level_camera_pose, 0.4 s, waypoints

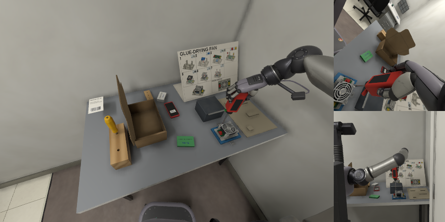R 271 346 350, 1 98 18, -100 0 4, 36, tips 12 13 104, 18 62 105, 3 62 106, -10 62 102. Base. Head 2 50. Camera 587, 0 76 65, 100 0 0
R568587338501598518400500504036t500500500i500500500m500500500r500500500 B500500500 E500500

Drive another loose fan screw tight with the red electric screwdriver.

R568589337501598518400500504021t501530492i500486497m501492497r500494499
